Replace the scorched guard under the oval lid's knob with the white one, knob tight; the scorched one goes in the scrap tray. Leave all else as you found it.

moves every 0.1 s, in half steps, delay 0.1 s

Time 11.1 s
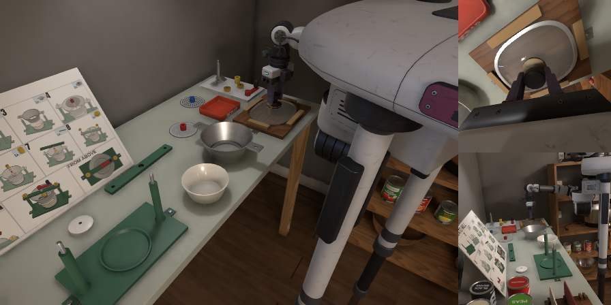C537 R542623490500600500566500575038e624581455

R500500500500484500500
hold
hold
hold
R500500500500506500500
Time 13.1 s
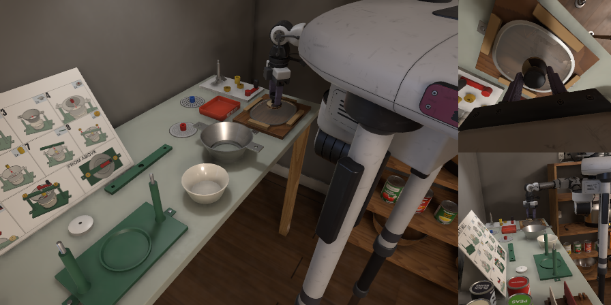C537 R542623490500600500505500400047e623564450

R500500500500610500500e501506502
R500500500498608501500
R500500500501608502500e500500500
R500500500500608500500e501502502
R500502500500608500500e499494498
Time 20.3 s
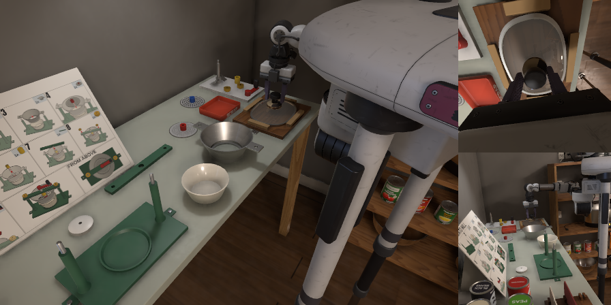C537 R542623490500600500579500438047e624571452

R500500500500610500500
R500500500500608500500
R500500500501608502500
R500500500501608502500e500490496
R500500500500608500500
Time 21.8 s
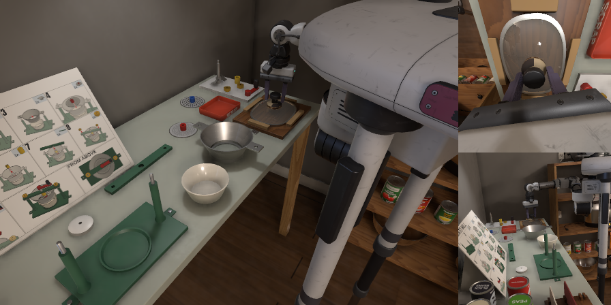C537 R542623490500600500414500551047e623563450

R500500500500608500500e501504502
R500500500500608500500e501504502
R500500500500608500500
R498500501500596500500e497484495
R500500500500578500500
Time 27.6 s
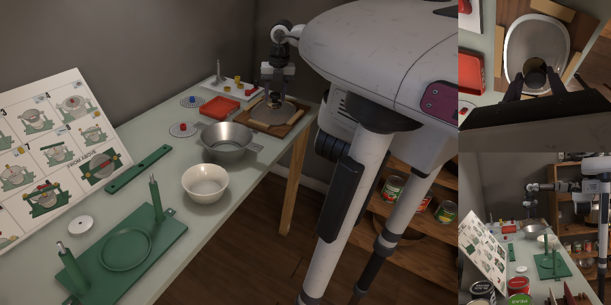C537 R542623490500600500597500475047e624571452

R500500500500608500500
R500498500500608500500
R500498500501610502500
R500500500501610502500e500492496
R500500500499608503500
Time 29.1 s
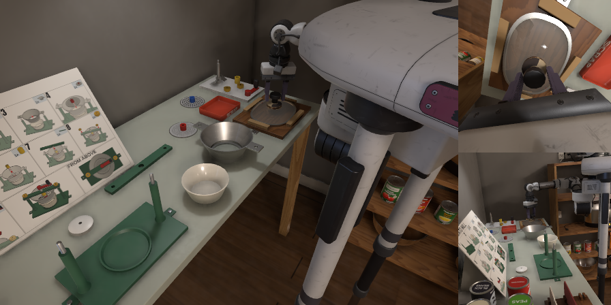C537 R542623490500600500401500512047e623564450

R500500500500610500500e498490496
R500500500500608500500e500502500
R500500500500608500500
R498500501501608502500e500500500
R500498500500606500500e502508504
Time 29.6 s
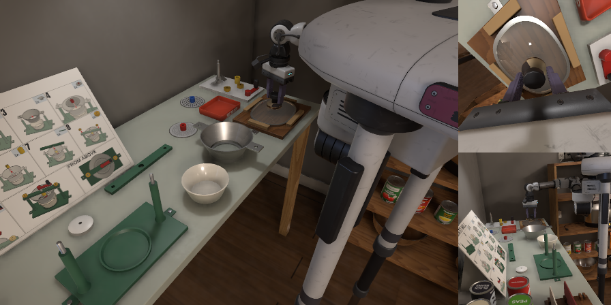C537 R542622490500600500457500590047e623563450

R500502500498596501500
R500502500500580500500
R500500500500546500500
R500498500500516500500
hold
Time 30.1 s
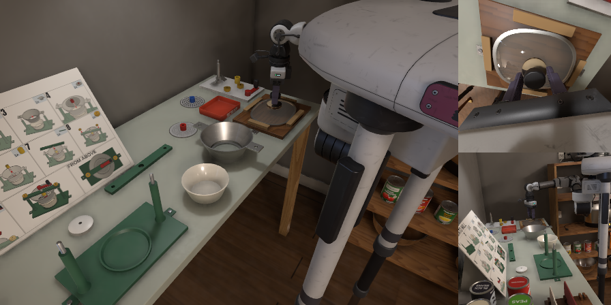C537 R542623490500600500512500599047e623561449

R500500500500500500481
hold
hold
hold
hold
hold
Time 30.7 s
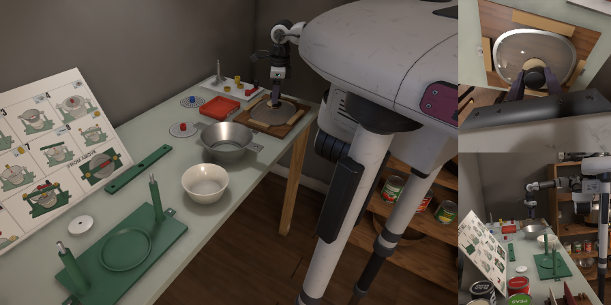C537 R542623490500600500513500599038e623561449

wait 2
R500500500500468500500
R500500500500434500500
R500500500500412500500
R500500500500400500500e506536511
R500500500500392500500
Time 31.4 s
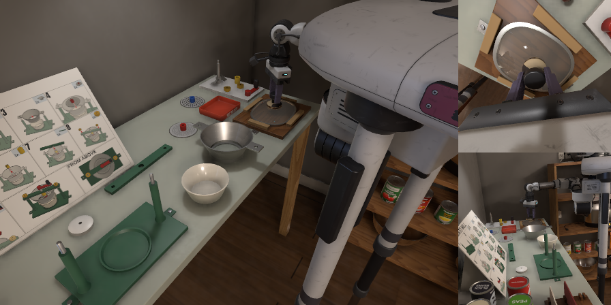C537 R542623490500600500455500589038e624567451

R500500500500390500500
R500500500500390500500
R500500500500392500500
R500500500500392500500
R500500500500390500500
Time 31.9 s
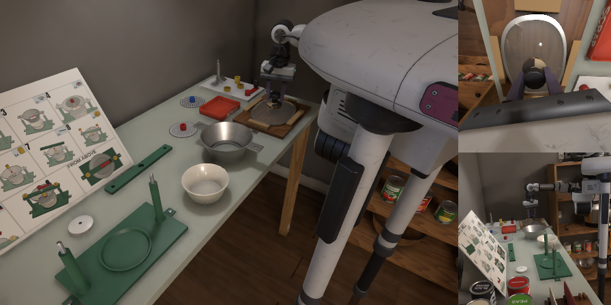C537 R542623490500600500400500510038e624575453

R498500501500390500500
R498500501500392500500e500500500
R498500501500392500500
R498500501502390499500
R498500501501390502500e500498500
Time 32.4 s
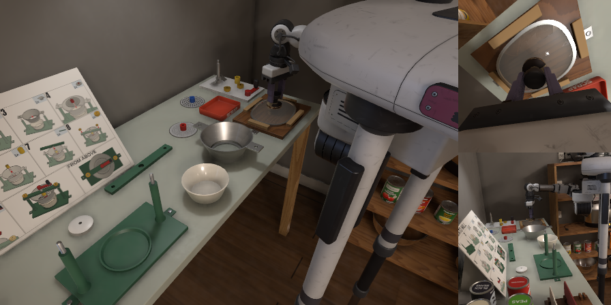C537 R542623490500600500439500421038e624578454

R497500499500392500500e501486497
R497500499502392499500
R498500501500390500500
R498500501500390500500e501492497
R498500501501392502500
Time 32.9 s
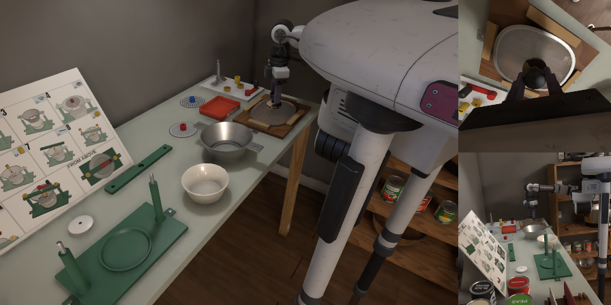C537 R542623490500600500534500406038e624578454

R498500501500392500500e500502500
R498500501500390500500e500498500
R500500500500390500500e503490496
R500500500500392500500
R499500498500392500500e501508502
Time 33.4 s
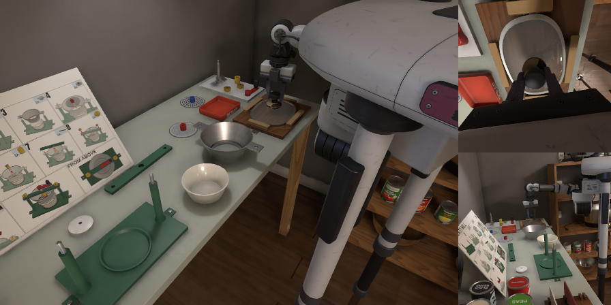C537 R542623490500600500597500477038e624578454

R499498498500390500500e501490497
R500498500500390500500
R500498500500394500500
R500498500500404500500e500518504
R500500500500422500510
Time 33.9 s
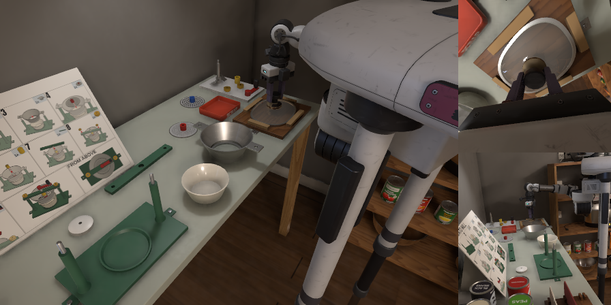C537 R542622490500600500574500567038e624580455

R500500500500454500509
hold
hold
R500500500500500500500
hold
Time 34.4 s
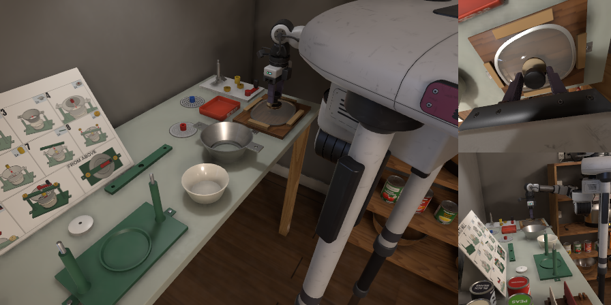C537 R542622490500600500559500581047e624581455

R500500500500506500500
R500500500500532500500
R502500499500562500500
R500500500500586500500
R500500500500600500500
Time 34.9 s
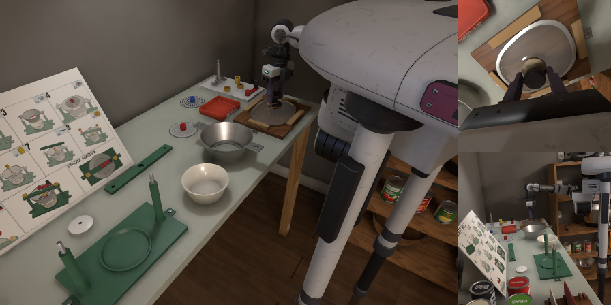C537 R542622490500600500586500552047e624578454

R500500500500608500500
R500500500501608502500
R500500500501608502500
R500500500500610500500
R500500500500610500500
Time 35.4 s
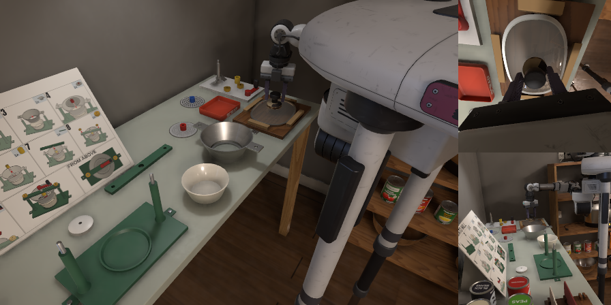C537 R542623490500600500590500456047e624571452

R500500500500608500500e498462488
R500498500501608502500
R500498500501608502500
R500500500499608503500e501498497
R500500500498608501500e501506502
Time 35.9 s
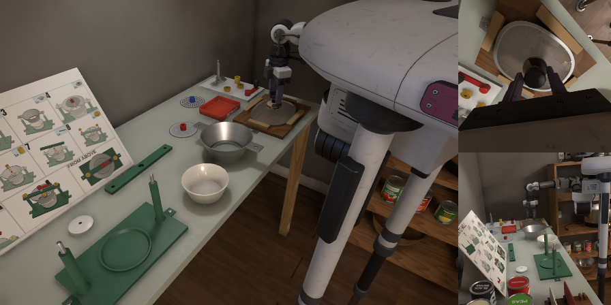C537 R542622490500600500512500401047e623563450

R500502500500610500500e500512504
R500500500500610500500e500500500
R500500500500608500500e499494498
R500500500500608500500e501504502
R498500501500608500500
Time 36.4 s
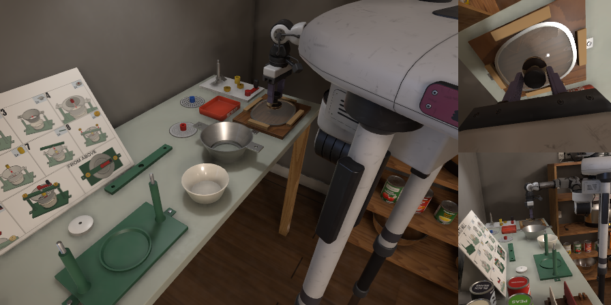C537 R542623490500600500422500437047e623564450

R500500500501608502500e500502500
R500500500500610500500e503506501
R500502500500610500500e500500500
R500500500500608500500e500500500
R500500500500608500500e501496497
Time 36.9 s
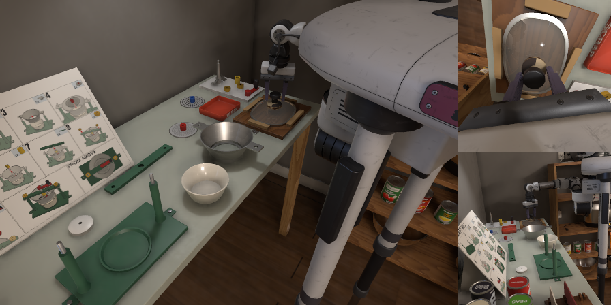C537 R542623490500600500405500531047e623564450

R500500500500608500500e501504502
R500500500500608500500e501504502
R500500500500608500500
R500500500500608500500
R500500500501596502500
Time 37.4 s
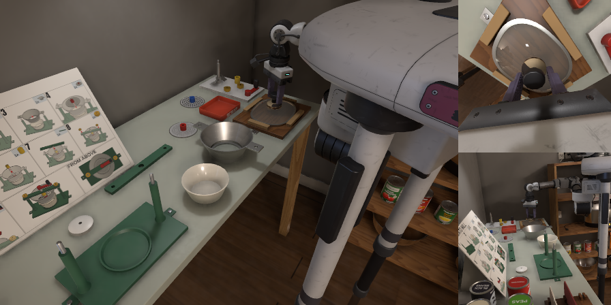C537 R542623490500600500475500597047e623561449

R500500500501578502500e497478490
R500500500498546501500
hold
R500500500500502500500
R500500500500500500481
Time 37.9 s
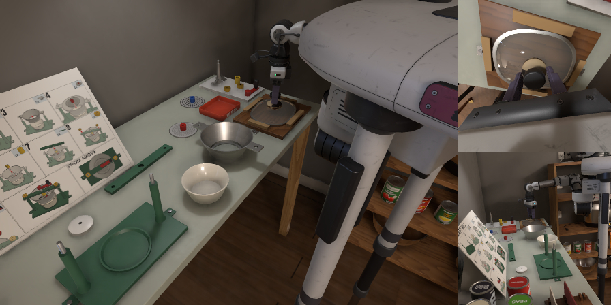C537 R542623490500600500512500599047e622558448

hold
hold
hold
hold
hold
R500500500500468500500
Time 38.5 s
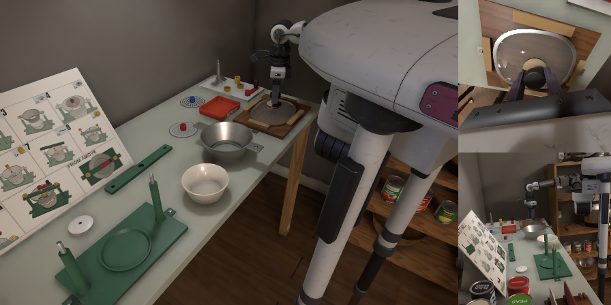C537 R542623490500600500512500599038e622558448

R500500500500436500500
R500500500502412499500
R500500500502400499500
R500500500500392500500
R500500500500390500500
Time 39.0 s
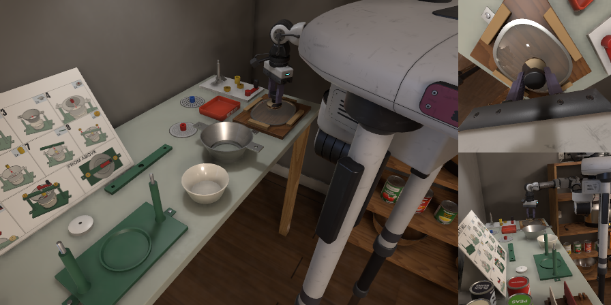C537 R542623490500600500438500578038e623565450

R500500500500392500500
R500500500500392500500e504538512
R500500500500392500500
R498500501500392500500
R498500501500392500500
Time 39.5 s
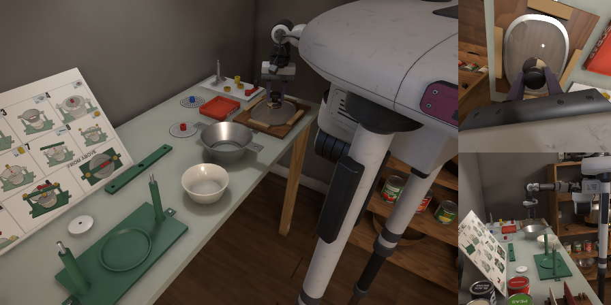C537 R542623490500600500400500490038e624574453

R498500501500390500500
R498500501500390500500
R498500501500392500500e500498500
R498500501500392500500
R498500501501392502500
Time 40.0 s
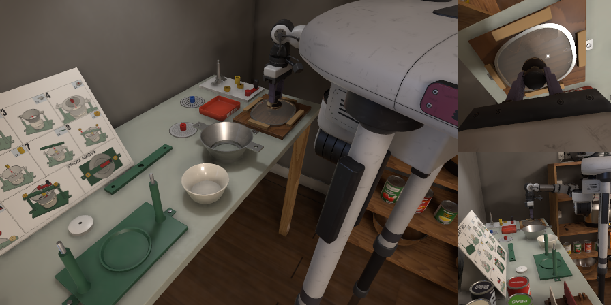C537 R542623490500600500446500416038e624577454

R498500501501392502500e499496498
R498500501502390499500e500482496
R498500501502390499500
R497500499500392500500e499508503
R497500499500392500500e501490497
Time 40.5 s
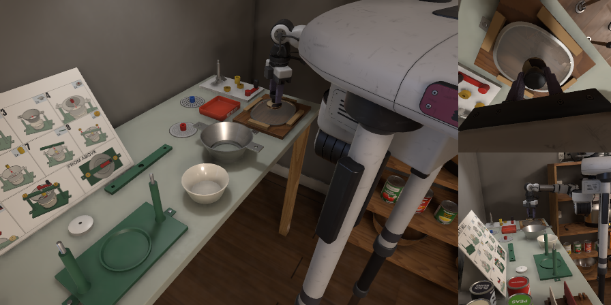C537 R542622490500600500550500414038e624578454

R497500499500390500500
R497500499500390500500
R499500498500392500500e502500499
R500500500500392500500e502484495
R500500500500392500500
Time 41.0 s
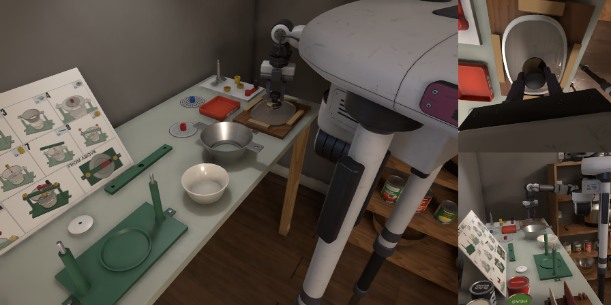C537 R542622490500600500600500496038e624577454

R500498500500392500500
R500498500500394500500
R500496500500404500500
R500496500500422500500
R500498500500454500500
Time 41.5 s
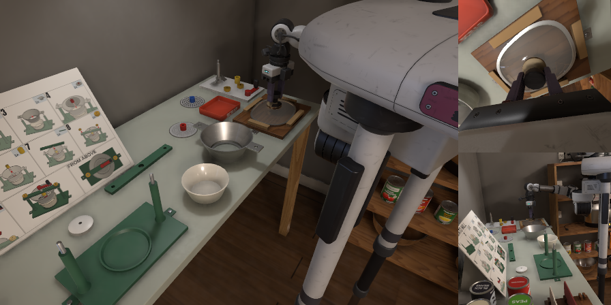C537 R542622490500600500566500575038e624582455

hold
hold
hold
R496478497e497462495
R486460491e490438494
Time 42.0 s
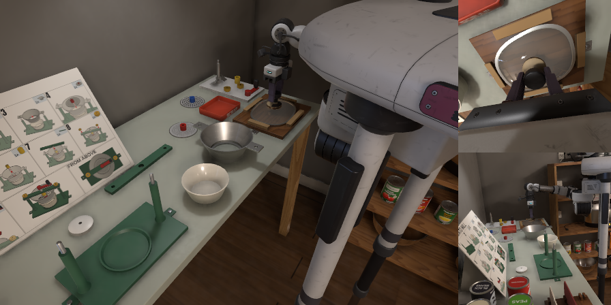C537 R542620490500600500560500580038e623580455

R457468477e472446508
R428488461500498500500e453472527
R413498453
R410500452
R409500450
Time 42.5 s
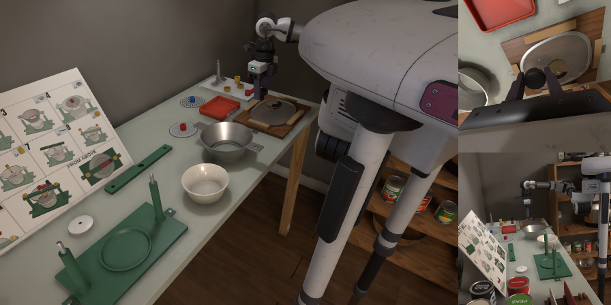C537 R524616481500600500560500580038e611571461

R407500451
R410500452
R411504454
R416520456
R426542462
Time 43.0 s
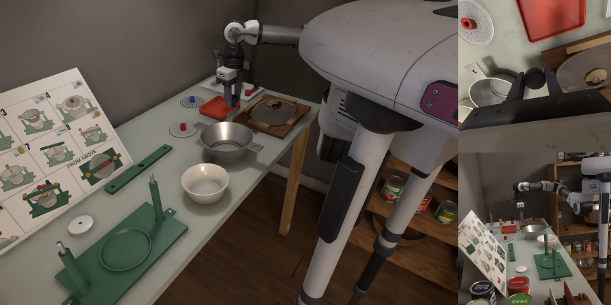C537 R500618468500600500560500580038e590568469

R454566477
R479576490
R494566497
R499546498
R500524500
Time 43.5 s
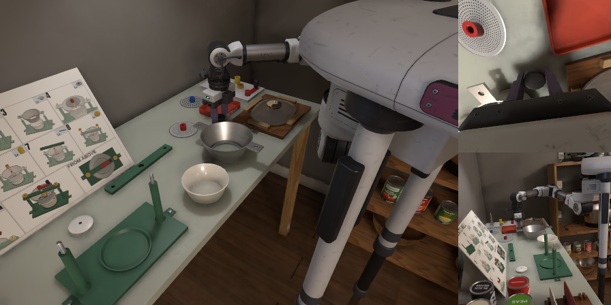C537 R493634465500600500560500580038e584575473

hold
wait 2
R500500500
R500504500
R500506500
R500508500
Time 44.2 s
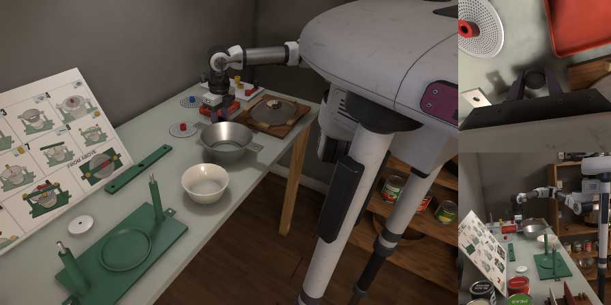C537 R493636465500600500560500580038e584576473

R500508500
R500508500
R500508500
R500508500
R500500500
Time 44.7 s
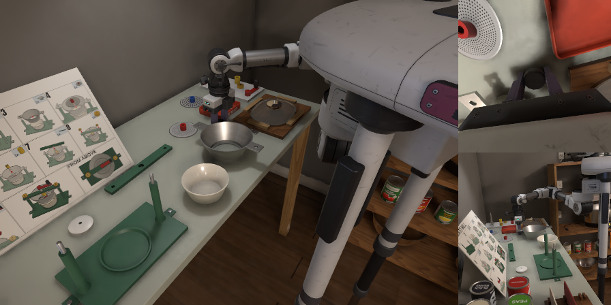C537 R493637465500600500560500580038e584577473

hold
hold
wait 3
R502500499500500500510
R503500501500502500509
hold
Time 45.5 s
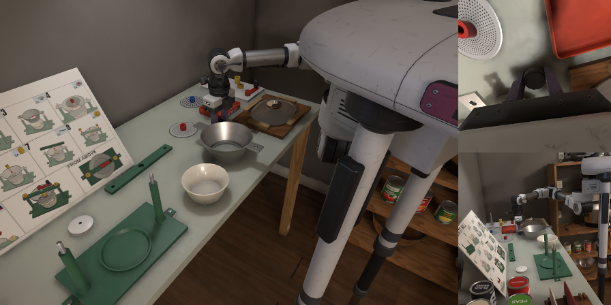C537 R494637465500600500560500580039e584577473

R500500500500500500500
R500494500
R500472500
R503446501500500500529
R515422508500504500500
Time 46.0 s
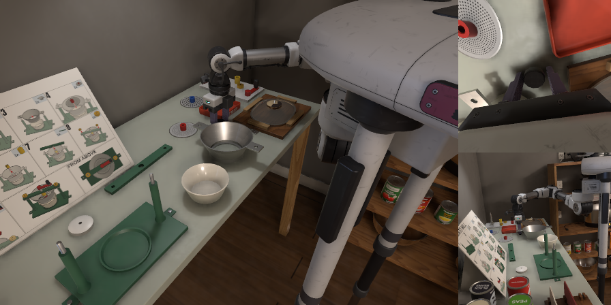C537 R494633465500600500560500580047e584574472

R536414517500508500500
R561432531500514500500
R583460543500518500500
R596484550499520498500
R599496552500522500500
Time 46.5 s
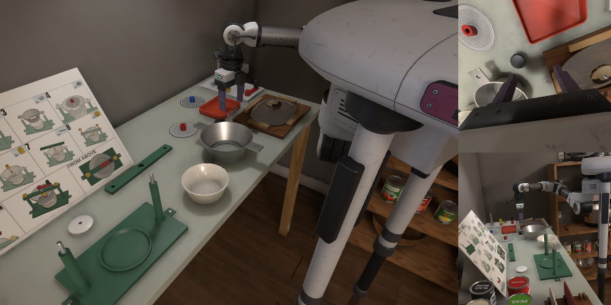C537 R509617472499600500569500572076e601569466

R599500552500522500500
R597502553500522500500
R594500551499522498500
R587500545499520498500
R568500535502514499500e542500469
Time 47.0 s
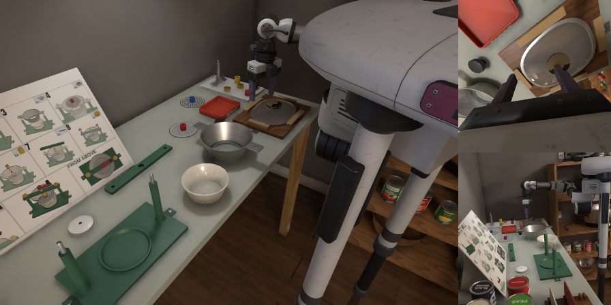C537 R534617486499600500582501557076e620572456

R546500523502510499500
R522500511
hold
hold
hold
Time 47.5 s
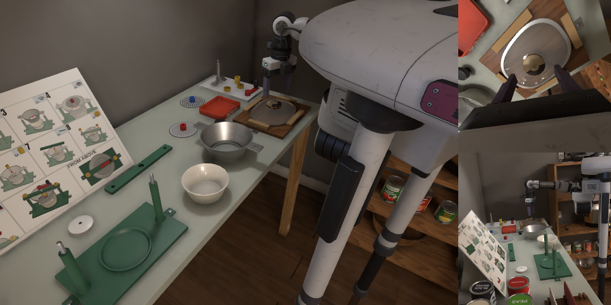C537 R542617490500600500585500552076e624572453

hold
R500500500
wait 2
R500514500
R498530501
R497542499
R499542498
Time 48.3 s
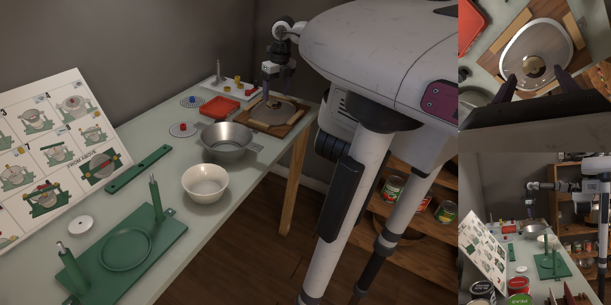C537 R542622490500600500585500552076e624574453

R500536500
R500526500
R500514500
hold
hold
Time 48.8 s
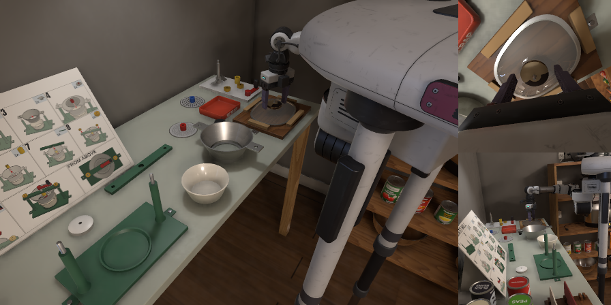C537 R542628490500600500585500552076e625577453

R500500500500500500466
hold
hold
hold
hold
hold
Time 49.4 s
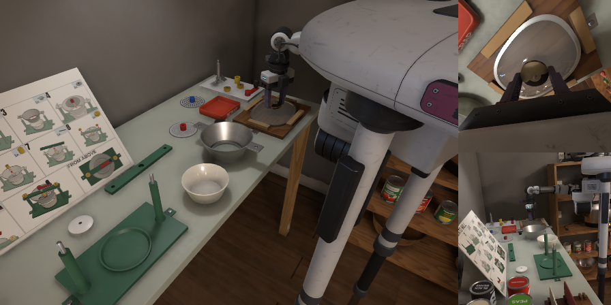C537 R542628490500600500585500552053e625577453

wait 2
R500480500
R500460500
R500444500
R500436500
R500426500
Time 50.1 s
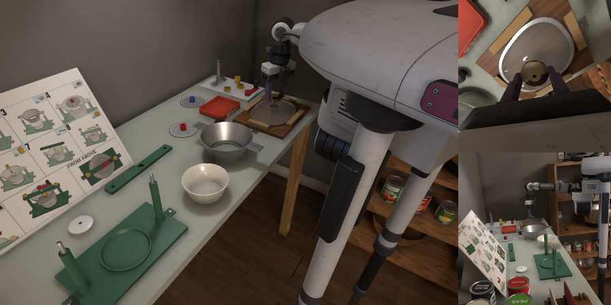C537 R542617490500600500585500552053e624572453

R499420498
R499434498
R499456498
R500478500
hold
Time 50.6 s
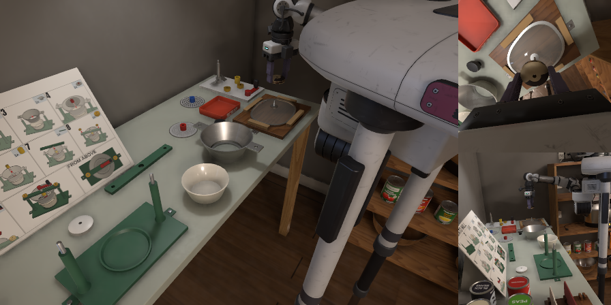C537 R542603490500600500585500552053e622565452

hold
hold
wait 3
R476504506
R448508509
R421512514
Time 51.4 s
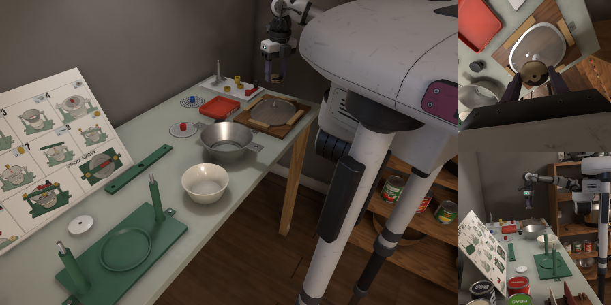C537 R537604491500600500585500552053e618565455

R405514517
R396516520501502502500
R393516519
R393514519
R395518519
